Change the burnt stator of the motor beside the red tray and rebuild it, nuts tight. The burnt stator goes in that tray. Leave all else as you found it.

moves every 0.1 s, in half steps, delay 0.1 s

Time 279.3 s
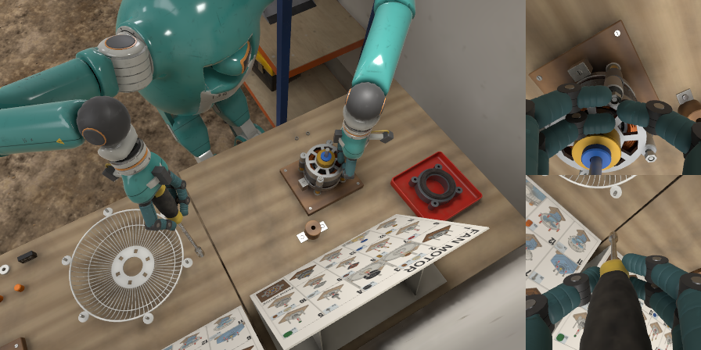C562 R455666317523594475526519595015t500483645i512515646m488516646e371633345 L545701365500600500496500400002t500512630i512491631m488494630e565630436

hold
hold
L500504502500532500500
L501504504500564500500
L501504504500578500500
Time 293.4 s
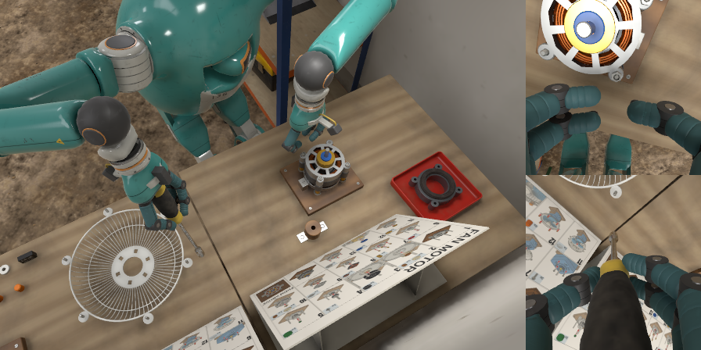C562 R455665317523594475526519595015t500483645i512515646m488516646e371633345 L521689375500600500432500427020t500519630i512482630m488483630e563623437

L508498543502432500500
L508504547500430500500e511474539
L509504549500430502500e511476541
L508506547502430502500e511478541
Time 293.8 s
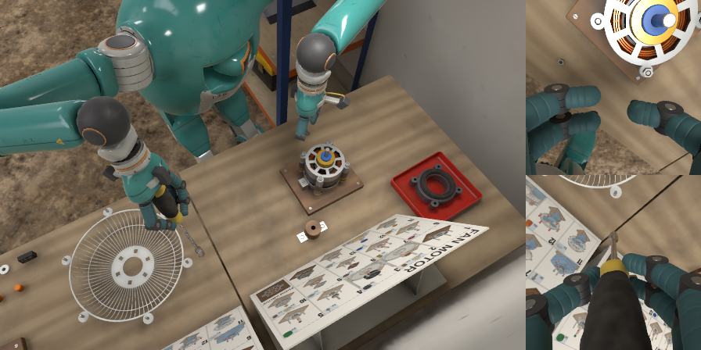C562 R455666317523594475526519595015t500483645i512515646m488516646e371633345 L522688384500600499473499404020t500519630i512482630m488483630e565618444

L508510545502430502500
L507514541502428500500
L507518537502428500500
L506532533502446502500
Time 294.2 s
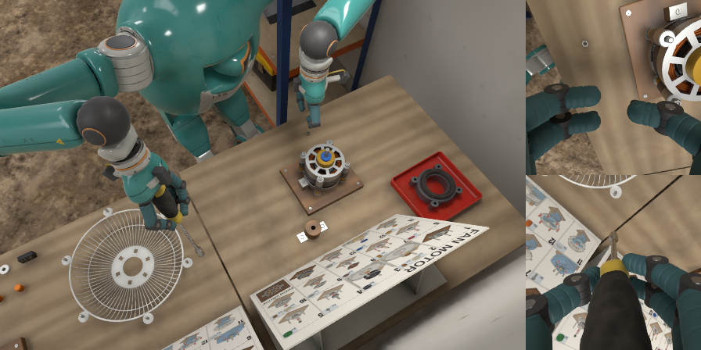C562 R455666317523594475526519595015t500483645i512515646m488516646e371633345 L524690395500600500532499405020t500519630i512482630m488483630e568614454

L506556535500472502500
L506578533500492500500e514522501
L502590524e509528484
L501592516
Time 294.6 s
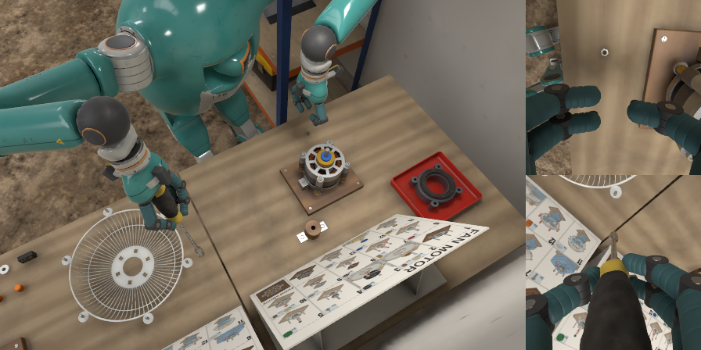C562 R455665317523594475526519595015t500483645i512515646m488516646e371633345 L526701401500600500549500413020t500519630i512482630m488483630e570617455

L500592512
L500580512
L500560510
L501534504
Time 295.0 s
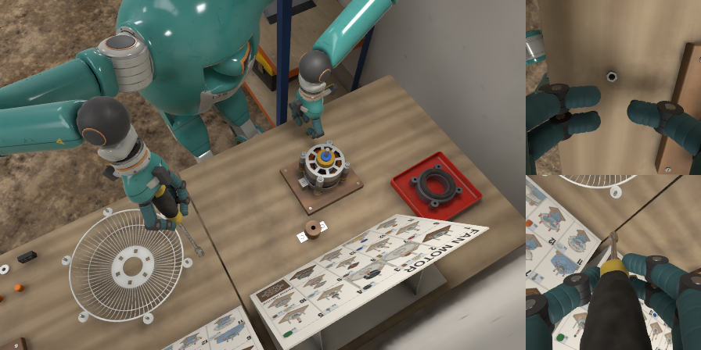C562 R455666317523594475526519595015t500483645i512515646m488516646e371633345 L526721404501600500549500413020t500519630i512482630m488483630e572626449

L500516502500500500500
hold
hold
hold
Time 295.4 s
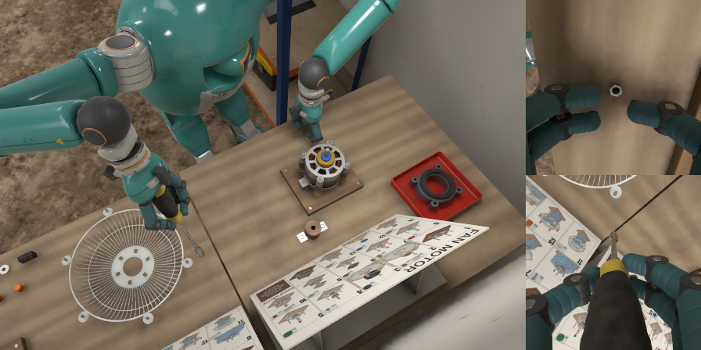C562 R455665317523594475526519595015t500483645i512515646m488516646e371633345 L526726405500600500549500413020t500519630i512482630m488483630e573629448

hold
L502502498500486500500
L504506497500470500500e497498496
L504508499500460502500
L504508499500460502500
